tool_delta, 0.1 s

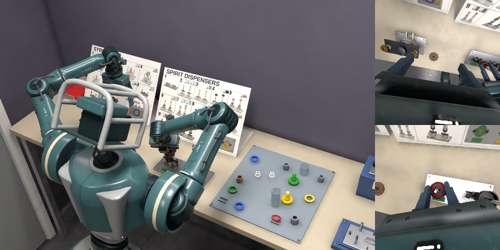R -162 1194 1348, 9 87 49, 98 0 -17, 33. L -361 1054 1522, 0 100 0, 85 0 -53, 110. Base. Camera 2175, -5 62 78, 100 7 0

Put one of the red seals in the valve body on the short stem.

R500500500500500500492 L500500500
